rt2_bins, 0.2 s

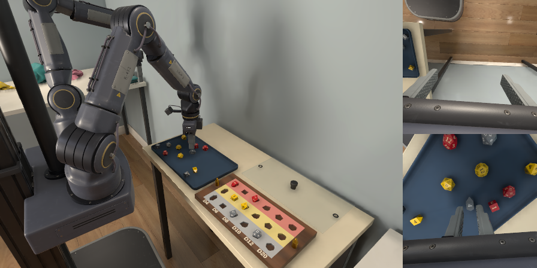R 445 -45 831, 0 0 -100, 63 77 0, 22. L 371 330 1038, 0 0 -100, 0 100 0, 110. Base. Camera 32 -793 1363, 46 74 -49, 84 -53 -2

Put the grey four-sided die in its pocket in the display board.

0 128 128 120 128 128 128 205 128 128 128 128 128 128 0 128 128 128
